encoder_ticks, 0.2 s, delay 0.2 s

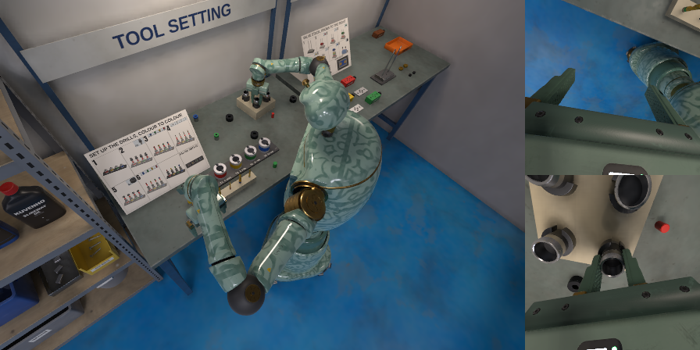R joints 91 72 -88 98 -125 103 -99, 463 -434 93, 0 0 -100, -100 -3 0, 32. L joints 123 79 -94 126 154 -131 71, 353 353 242, -1 0 -100, -42 -91 0, 110. Torso joints 320. Base. Camera 120 653 1069, 13 -54 -83, -94 -33 7
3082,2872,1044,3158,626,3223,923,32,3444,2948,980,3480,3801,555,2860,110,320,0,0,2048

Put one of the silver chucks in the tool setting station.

3178,2876,1054,3190,602,3357,831,0,3444,2950,980,3480,3801,555,2859,110,320,0,0,2048
